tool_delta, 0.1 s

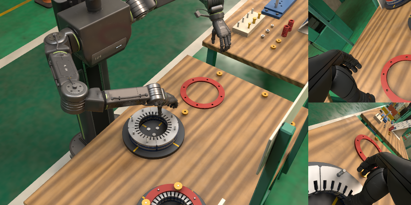R 38 1089 998, 0 100 0, 59 0 81, 54, tips 13 6 105, 18 73 106, 3 72 105, -11 72 102, -23 72 92. L 276 935 1239, 0 100 0, -44 0 90, 58, tips 13 -4 105, 17 -75 105, 3 -75 106, -10 -75 102, -23 -75 92. Base. Camera 1172, -1 72 69, 100 1 0

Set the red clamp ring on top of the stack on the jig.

R500500475500500500500t500500500i500500500m500500500r500500500l500500500 L500500500500500500499t500500500i500500500m500500500r500500500l499499499 B500500500
